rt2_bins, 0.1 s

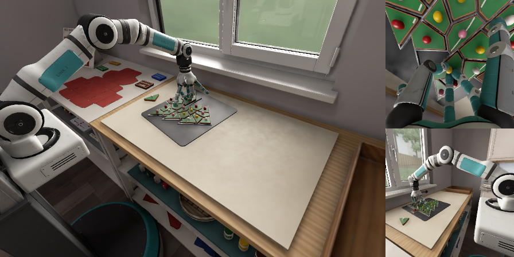R 737 -54 50, -6 -7 -100, 26 96 -8, 9, tips 0 -16 147, 102 -33 138, 7 9 147, -7 8 146, -107 -34 135. Base. Camera 50 -716 613, 56 53 -63, 64 -76 -7

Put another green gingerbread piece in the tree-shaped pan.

0 128 128 127 128 128 128 255 128 128 128 128 128 128 128 128 128 128 128 128 128 128 128 128 128 128
